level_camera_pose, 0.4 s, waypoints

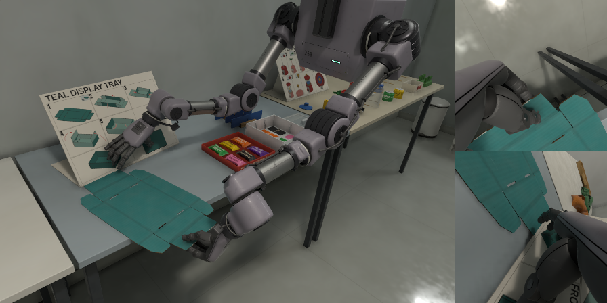R -298 591 986, -31 92 24, -50 6 -86, 96, tips 17 -38 106, 29 132 105, 5 133 105, -19 133 102, -45 125 82. L -70 615 612, -84 27 47, -17 -96 23, 0, tips 14 -40 124, 21 -52 124, 5 -50 126, -11 -49 122, -29 -51 109. Base. Camera 1378, 3 49 87, 100 -6 0
R426648497469592524450506414096t500500500i500500500m500500500r500500500l500500500 L483654403416527547483404523000t500500500i500500500m500500500r500500500l500500500 B500500500

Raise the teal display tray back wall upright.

R424649499468592523453506412096t492499498i499500501r500497502 L484653399416527546482405524000t506463480i499515492m500510494r500506497l497501500
